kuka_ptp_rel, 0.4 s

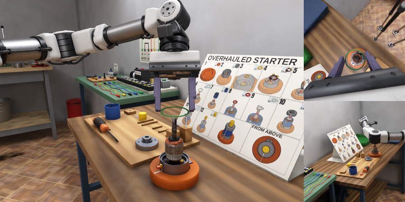R joints -19 91 80 97 61 87 65, 607 -323 172, -41 -29 -87, -57 82 -1, 62. Torso joints 609. Camera 241 -568 298, 74 63 -25, 64 -77 -2

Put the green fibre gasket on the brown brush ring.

PTP_REL {A1 -0.61, A2 -3.27, A3 3.43, A4 1.13, A5 3.46, A6 -2.67, A7 1.32}
GRIP(58.5)
